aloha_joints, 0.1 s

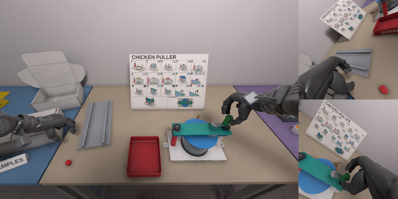R joints 78 73 -62 132 -112 77 -125, 407 -255 200, 5 7 -100, 100 8 6, 34, tips 15 22 124, 24 71 125, 7 72 126, -10 41 64, -22 39 58. L joints 76 98 -89 120 93 -38 -12, 360 386 75, 4 -2 -100, -86 50 -5, 31, tips 15 -24 124, 23 -70 125, 6 -70 125, -10 -40 66, -22 -39 60. Torso joints 326. Base. Camera 84 8 546, 75 6 -66, 8 -100 0
[1.327, 1.714, -1.550, 2.098, 1.616, -0.658, -0.209, 0.33, 0.015, -0.024, 0.124, 0.023, -0.070, 0.125, 0.006, -0.070, 0.125, -0.010, -0.040, 0.066, -0.022, -0.039, 0.060, 1.359, 1.279, -1.075, 2.302, -1.963, 1.346, -2.186, 0.35, 0.015, 0.022, 0.124, 0.024, 0.071, 0.125, 0.007, 0.072, 0.126, -0.010, 0.041, 0.064, -0.022, 0.039, 0.058, 0.326, 0.000, 0.000, 0.000]

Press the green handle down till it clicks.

[1.327, 1.714, -1.550, 2.097, 1.616, -0.658, -0.209, 0.32, 0.015, -0.024, 0.124, 0.023, -0.070, 0.125, 0.006, -0.070, 0.125, -0.010, -0.040, 0.066, -0.021, -0.039, 0.060, 1.394, 1.253, -1.055, 2.269, -1.926, 1.384, -2.208, 0.35, 0.015, 0.023, 0.124, 0.024, 0.070, 0.125, 0.007, 0.072, 0.126, -0.010, 0.041, 0.065, -0.022, 0.039, 0.059, 0.326, 0.000, 0.000, 0.000]
